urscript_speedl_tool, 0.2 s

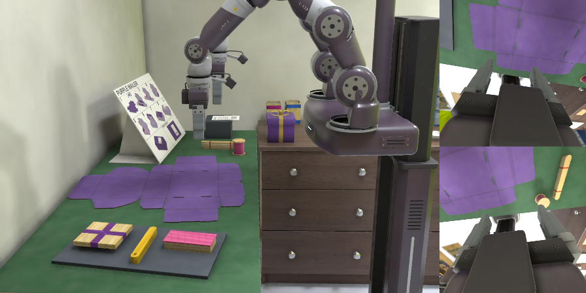R -15 325 1644, -2 100 -2, 2 2 100, 94. L -64 351 1324, -2 100 3, 2 -3 100, 76. Base. Camera 561, -1 29 96, 100 2 0

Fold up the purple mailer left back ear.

speedl(in_tool([0.162, -0.037, 0.163, 0.05, 0.06, -0.03]), a=5) # right
rq_move(0) # right
speedl(in_tool([0.128, -0.039, 0.174, -0.06, 0.11, -0.03]), a=5) # left
rq_move(65) # left
set_base([0.000, 0.000, 0.00])
